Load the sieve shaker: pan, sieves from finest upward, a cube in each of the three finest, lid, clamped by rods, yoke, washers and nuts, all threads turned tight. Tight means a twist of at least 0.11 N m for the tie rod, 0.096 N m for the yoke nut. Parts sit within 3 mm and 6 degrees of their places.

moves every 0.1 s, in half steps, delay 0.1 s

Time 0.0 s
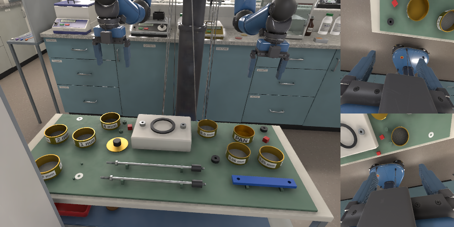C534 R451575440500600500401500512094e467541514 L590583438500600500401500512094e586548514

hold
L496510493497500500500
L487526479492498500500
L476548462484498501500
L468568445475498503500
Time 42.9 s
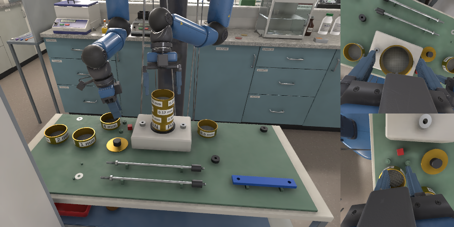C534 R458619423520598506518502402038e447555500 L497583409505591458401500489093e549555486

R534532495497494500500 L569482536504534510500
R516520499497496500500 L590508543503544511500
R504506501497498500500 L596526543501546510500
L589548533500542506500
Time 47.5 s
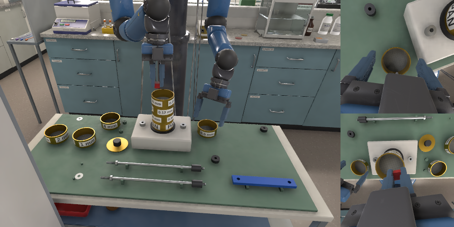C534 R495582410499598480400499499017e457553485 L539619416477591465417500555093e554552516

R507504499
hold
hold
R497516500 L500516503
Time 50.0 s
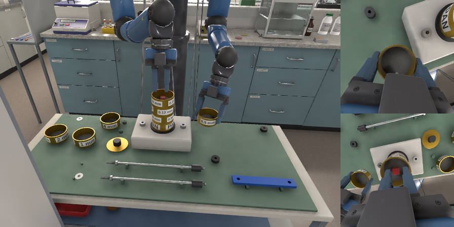C534 R493582409501597477400503508026e454554488 L536610416476590464417499555076e555552516

R391508478489514486540 L446388491500498506500
R390524479489510491540 L438392488
R393542482489504497534 L425404487500500503500
R398554485490500501500 L411422484
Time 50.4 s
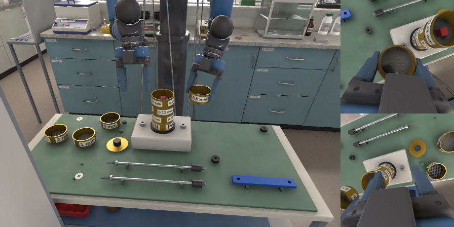C534 R469584404508595469402513516082e448555497 L524586414473589464416497554076e559553508

R404566488491498506500 L397452481500500497500
R408572489493496510500 L391480478500502494500
R408578489493494513500 L407498482501502496500
R410578491493492513500 L435506488501502496500
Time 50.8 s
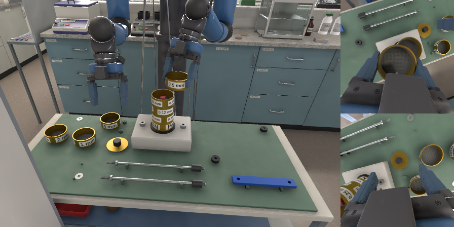C534 R448599402505593464401510513094e446556502 L502577410476590464416499555076e555556492

R412580494493492513500 L468506496
R419576495493494513500
R438560497493494510500
R459544495496496507500
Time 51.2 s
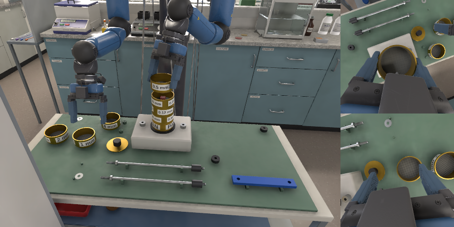C534 R430615400499591459400503507094e446556502 L495578409477591465417500555076e553556489

R480524497499498504500
hold
R499500501
hold
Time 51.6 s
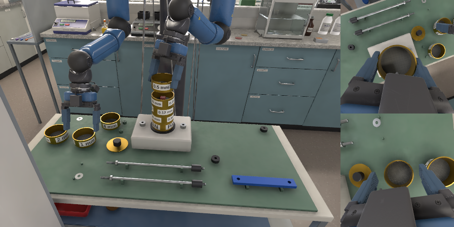C534 R426620400498591458400500506094e446556502 L496578409477591465417500555076e553556489

L500498500
hold
hold
R501500499
hold
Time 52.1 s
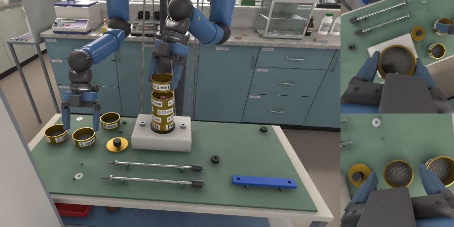C534 R426620400498591458400500506094e446556502 L496578409477591465417500555076e553556489

hold
R501498501
hold
R500508503 L501510501
R499522504 L501528501
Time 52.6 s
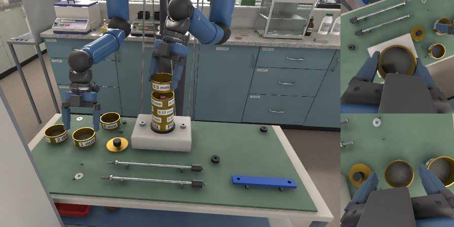C534 R426620400498591458400500506094e446556502 L496579409477591465417500555076e553556489

R500536506 L500534500
R500544503499500501500 L500528500
R500538500 L500516500
R500526500
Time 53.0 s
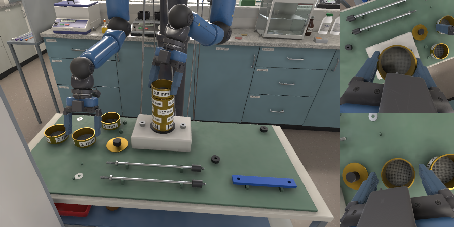C534 R426628401497591458400500506094e446556501 L496585409477591465417500555076e555556491

R500514500500500500460 L500500503500500500518
R501506501500500500460
R500500500500500500460
R500500500500500500460 L500500500
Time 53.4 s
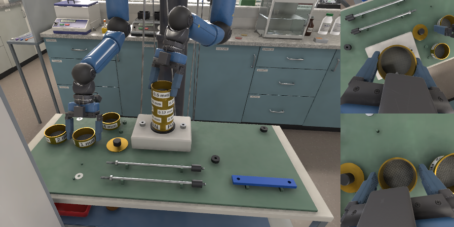C534 R426631401497591458400500506084e446555500 L496585409477591465417500555086e555556491

R500500500500500500460
R500500500500500500490
R503488500500500500490 L500488500
R510468501500500500490 L500466500
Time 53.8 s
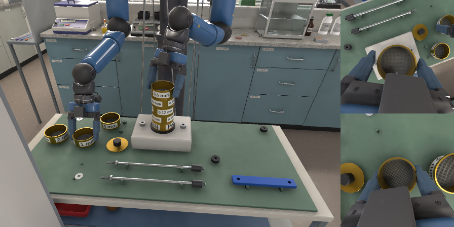C534 R426631401497591458400500506075e446556501 L496585409477591465417500555094e554556491

R525444503501500499500 L506450506
R548422506500502497500 L515444516500500503500
R565410509500502497500 L537462534500500506500
R572406510500502497500 L567496557499498507500
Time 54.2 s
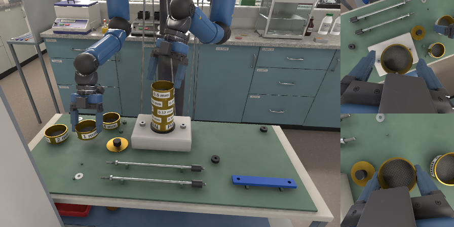C534 R434617401498591458400501507075e447555506 L498575411475590464417499555094e556555493

R573406512500502494500 L586530561497492506500
R573404509 L593554546496484504500
R572406508500502494500 L590572526491478503500
R572408508 L586584508489472500500
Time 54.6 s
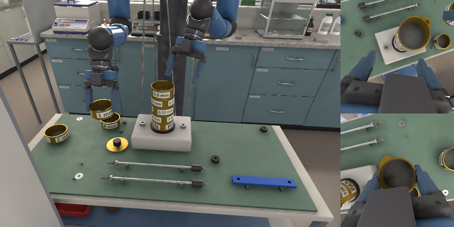C534 R450596404500591458400503508075e446555507 L517583422475588460412496548094e566550517

R573412506 L583590496487468498500
R579416506500500497500 L581590493489466500500
R588426509 L572578493489470500500
R598438511 L557558495490478501500
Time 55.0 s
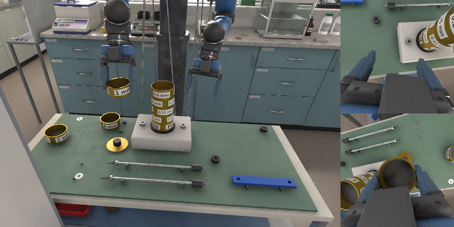C534 R466577406501591458401505509075e447556501 L534602422485584448404499526094e563546530

R605456512500498503500 L535536499493488501500
R610476512501496507500 L516516499497494500500
R599494512501496507500
R573504509500496506500
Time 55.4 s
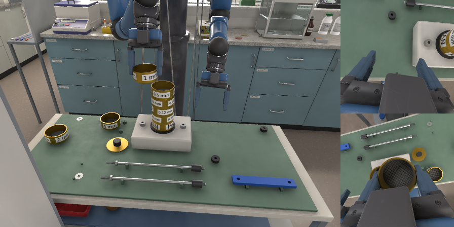C534 R489569408498591458400502508075e454555492 L541609421489582444402499518094e561545532

R544506505
R518502502500498500500
hold
hold
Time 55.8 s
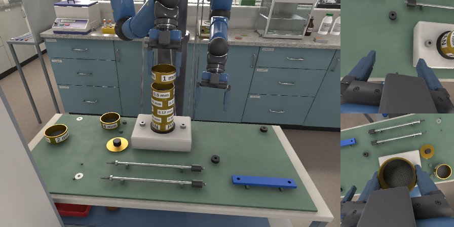C534 R497570409497591458400500506075e456554490 L541609421489582444402500518094e561545531

hold
R500500500
hold
R499500499
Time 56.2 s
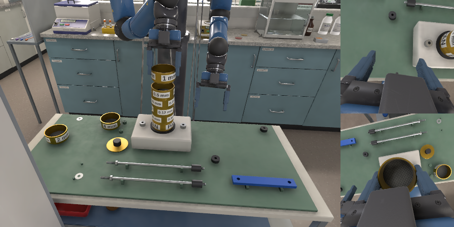C534 R497570409497591458400500506075e456554490 L541609421489582444402500518094e561545531

R497500500
hold
hold
hold
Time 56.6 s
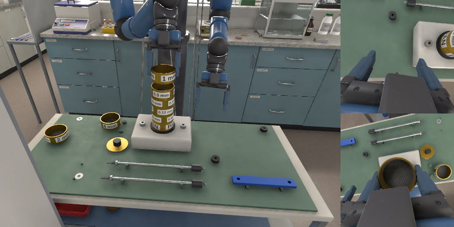C534 R497571409497591458400500506075e456554491 L541609421489582444402500518094e561545531

R500518500
R499534501
R499532501
R500520503
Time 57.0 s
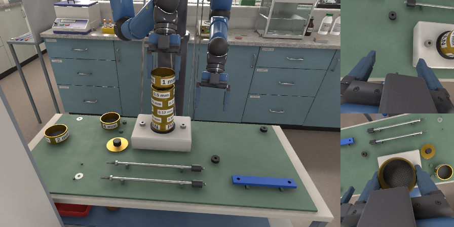C534 R497575409497591458400500506075e454555493 L541609421489582444402500518094e561545531

R500510503
R500502500500500500519
hold
hold
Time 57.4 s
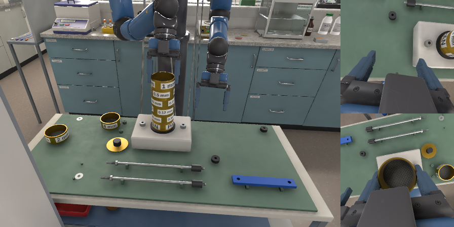C534 R497577409497591458400500506075e454555493 L541609421489582444402500518094e561545531

R500502500
hold
hold
R500494500
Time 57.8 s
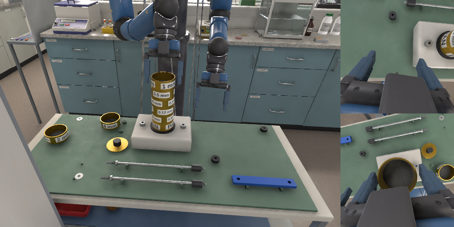C534 R497578409497591458400500506094e454555493 L541609421489582444402500518094e561545531

R500476500
R500454500
R497436500
R487432498500502497500
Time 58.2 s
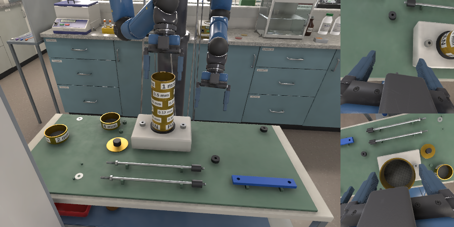C534 R497571409497591458400500506094e456554490 L541609421489582444402500518094e561545531

R448458495499510490500
R407488491497518483500
R384512491497520483500
R380528492497518486500
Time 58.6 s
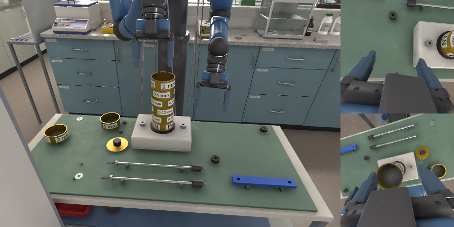C534 R483564408502590457402509515094e450555494 L541609421489582444402499518094e561545531

R384542494497516491500
R388552495500512497500
R394562495501508501500
R397570495500506506500
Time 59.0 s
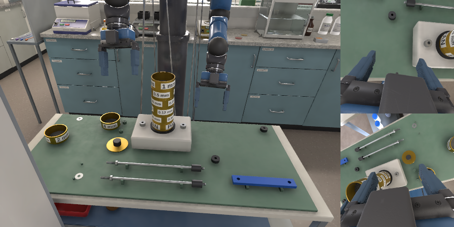C534 R457573407503590456404515525094e446556505 L541608421489582444402500518094e561545531

R398574496501504507500
R398576496503504509500
R398578496501504510500
R400580498501502510500
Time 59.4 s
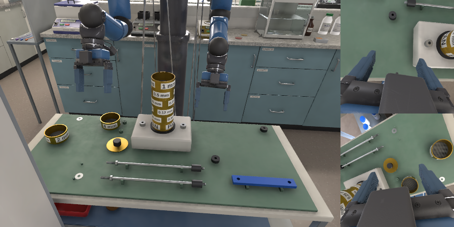C534 R435589406497590457405511528094e447555508 L541609421489582444402500518094e561545531

R400580498503502509500
R401580496503502509500
R404580496501502510500
R408578495501504510500
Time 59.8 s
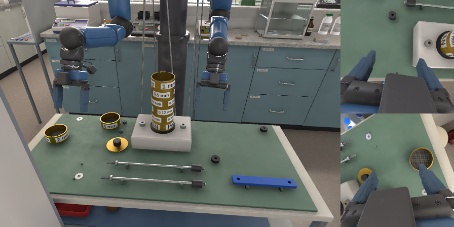C534 R413607405492591458405505530094e447556504 L541609421489582444402500518094e561545531

R426564497503504509500
R451546498
R475524500
R492508500
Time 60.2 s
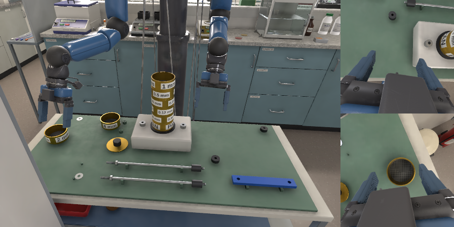C534 R399619405487591460405501532094e444555498 L541609421489582444402500518094e561545531

hold
hold
hold
hold
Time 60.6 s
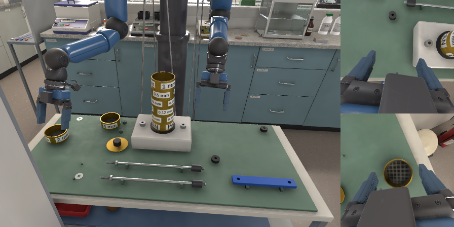C534 R399620405487591460405500532094e444555498 L541609421489582444402500518094e561545531

R501516499
R504532499501500501500
R501540499
R500542500
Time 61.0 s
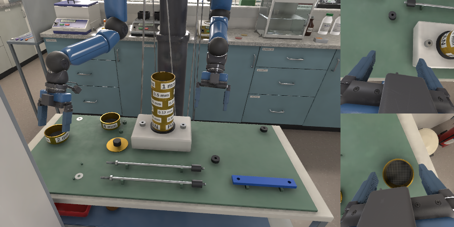C534 R399624405486591460405500532094e443555497 L541609421489582444402500518094e561545531

R500534500
R500522500500500500460
R500510500500500500460
R500502500500500500460
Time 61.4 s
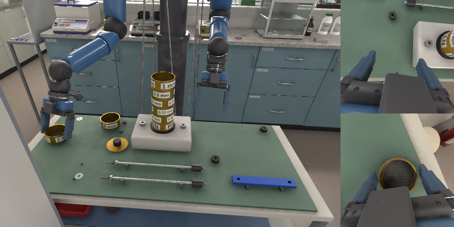C534 R399631405486591461405500532094e443555496 L541609421489582444402500518094e561545531

R500498500
hold
R500500500500500500460
R501496501500500500490
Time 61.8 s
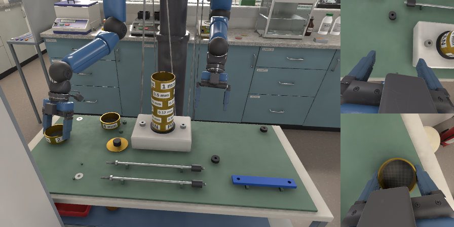C534 R399631405486591460405500532076e443555496 L541609421489582444402500518094e561545531

R510478501500498500490
R523454500500494500490
R551430503500486497500
R578414505501480496500
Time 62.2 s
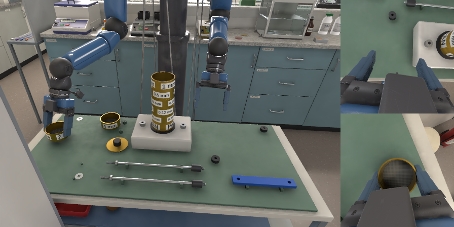C534 R403624405488591460404500528076e445555500 L541609421489582444402500518094e561545531

R590410503501478496500
R595410502501478496500
R596412504501478496500
R596414504500478497500
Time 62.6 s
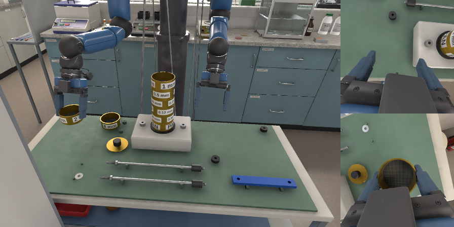C534 R422604406496591460401502513076e447555506 L541609421489582444402500518094e561545531

R596412504499478496500
R596412504500478494500
R596412504500478494500
R599414504499478496500
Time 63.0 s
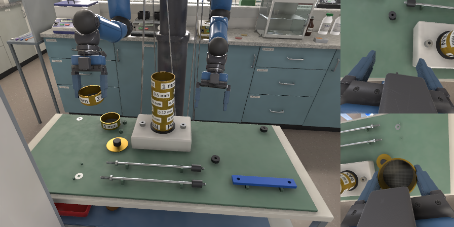C534 R443585407505591460400504497076e447555506 L541609421489582444402500518094e561545531

R602420504499476496500
R607426504497476497500
R613434504497474500500
R617446505499474501500
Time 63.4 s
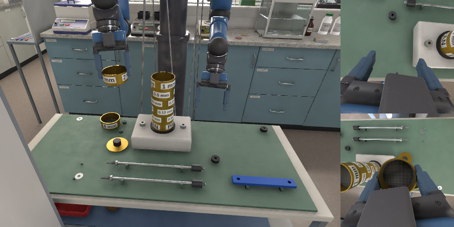C534 R465568407513590460402505479076e447555498 L541609421489582444402500518094e561545531

R623466505499472504500
R622482507497472506500
R599496506499478504500
R572504505500484503500
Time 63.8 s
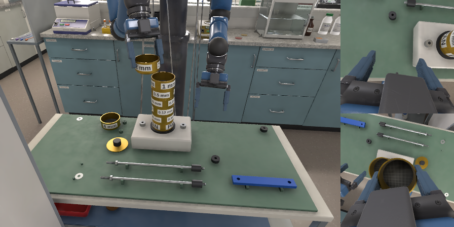C534 R491562409518591461408501460076e453554490 L541609421489582444402500518094e561545531

R538504502499490501500
hold
hold
hold
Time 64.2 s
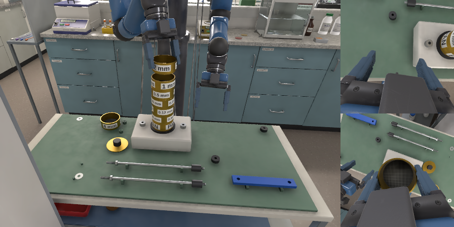C534 R498563409519591462411500455076e454554489 L541609421489582444402500518094e561545531

hold
hold
R500516500
R497532500
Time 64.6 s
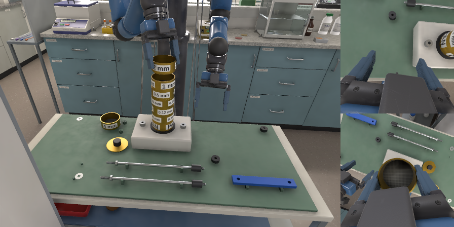C534 R498563409519591462411500455076e454554490 L541609421489582444402500518094e561545531

R497532500
R499522501
R501510501
R501504501501500501519
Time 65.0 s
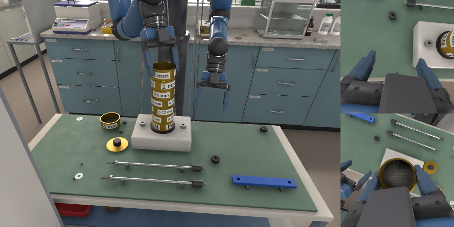C534 R497569409519591462411500455076e452555492 L541609421489582444402500518094e561545531

hold
hold
R500502500
hold
